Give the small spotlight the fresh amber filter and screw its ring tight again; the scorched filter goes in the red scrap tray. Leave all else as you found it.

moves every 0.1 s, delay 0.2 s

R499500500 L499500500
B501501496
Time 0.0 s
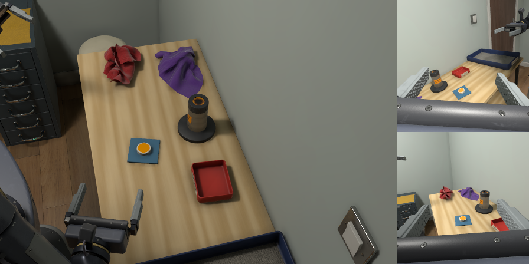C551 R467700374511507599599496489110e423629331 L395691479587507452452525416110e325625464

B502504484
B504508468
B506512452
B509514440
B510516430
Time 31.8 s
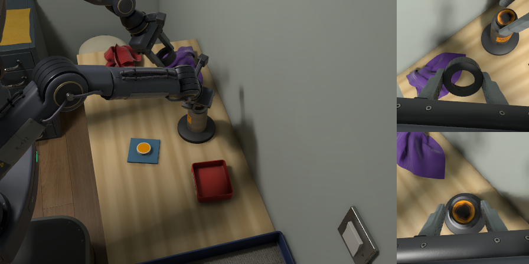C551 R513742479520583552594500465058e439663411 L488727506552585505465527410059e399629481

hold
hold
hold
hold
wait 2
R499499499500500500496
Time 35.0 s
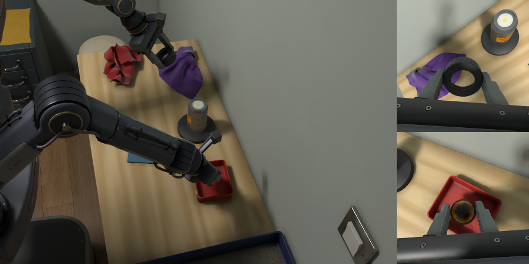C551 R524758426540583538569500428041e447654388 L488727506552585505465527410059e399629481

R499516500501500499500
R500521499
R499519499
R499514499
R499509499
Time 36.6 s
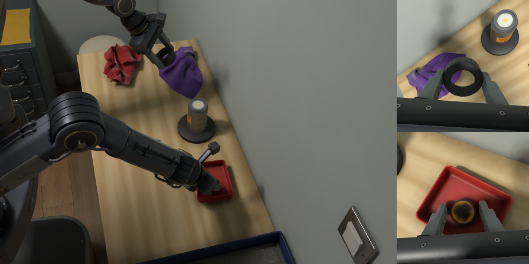C551 R524769427540583539570500428052e452661385 L488727506552585505465527410059e399629481

R491468504500498500500 L499498499500500499500
R484471508500497500500e480480510
R472483514499494501500e481483508
R462493520498491501500e484486505
R454500523498490501500e486488502
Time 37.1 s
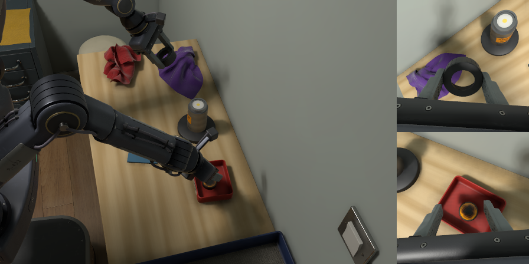C551 R521756428539583540571500430070e444652388 L488727506553585505465527410059e398629481

R453501524499490501500e488489502
R452502524499489501500e489491503
R452502525499489501500
R452503525499489500500
R452503525500489500500
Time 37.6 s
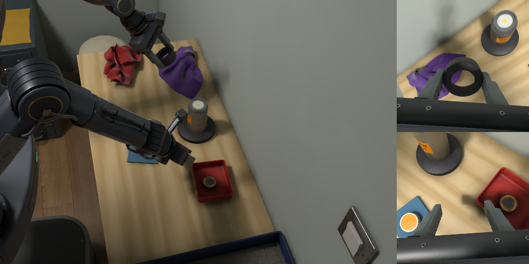C551 R499755440531585544582500443070e437645389 L488727506553585505465527410059e398629481

R458502521500491501500
R464501517500492501500
R475501512500494500500
R485500507500496500500
R492500503
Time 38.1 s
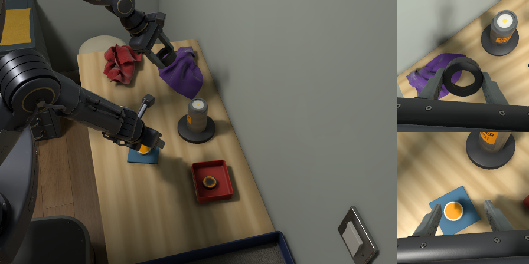C551 R477756452522585547591500458070e433642391 L488727506553585505465527410059e399629481

hold
hold
L499499499
R500500499500500500488
R500503499
R500508499
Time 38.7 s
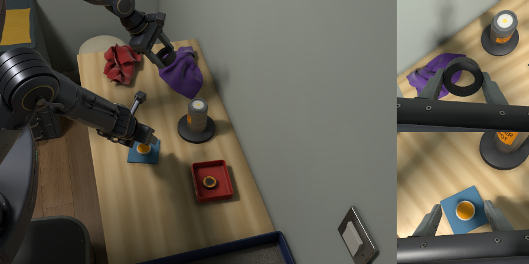C551 R474756454521585548592500461070e432642392 L488727506553585505465527410059e399629481

R500513499
R500517500
R500519500
R501519500500501501500
R501516499
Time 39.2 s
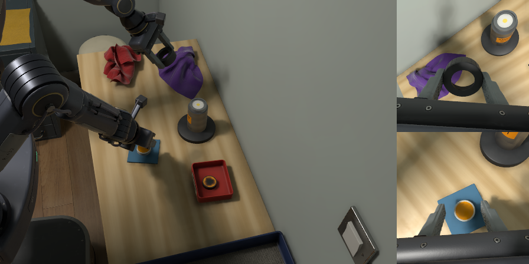C551 R474762454521585548592500461058e437646391 L488727506553585505465527410059e399629482

R500510500
R499505499
hold
hold
R499500499501500500480
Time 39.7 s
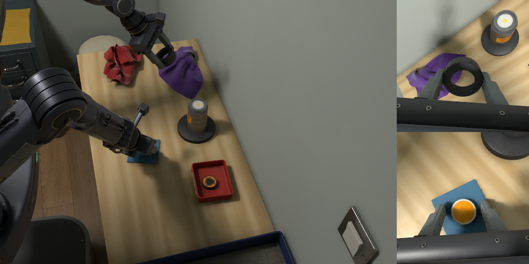C551 R474769454520586548592501460058e443652390 L488727506553585505465527410059e399629481

hold
hold
hold
hold
hold
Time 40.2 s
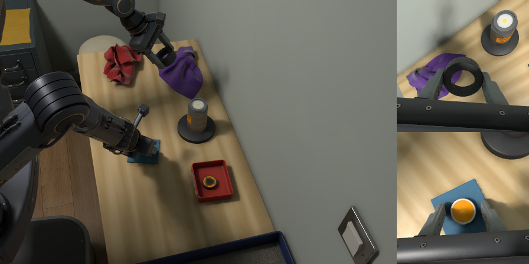C551 R474769454520585548592501460053e445652388 L488727506553585505465527410059e399629481

hold
R499499499500500500496
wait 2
R500494500
R500487500
R500476500
R500469500
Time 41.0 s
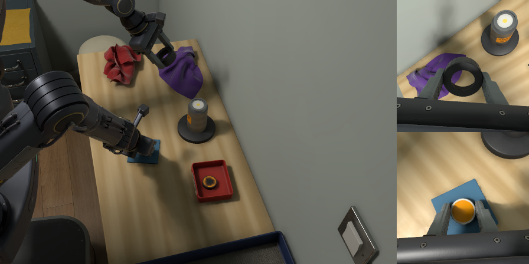C551 R474768454520585548592501460041e444652389 L488727506553585505465527410059e399629481

R504463503
R509463506499499499500
R516464510
R523464514500499500500
R529466518500499500500
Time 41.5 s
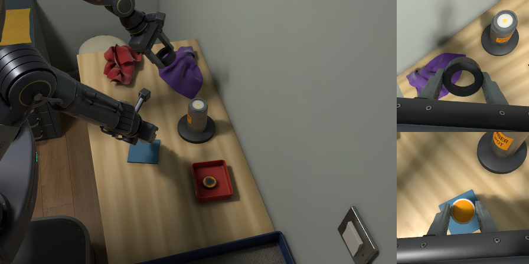C551 R476753456520585548592501461041e429641395 L488727506553585505465527410059e399629481

R534467521
R539473525500498499500
R542482527
R545491528
R543497527501499499500
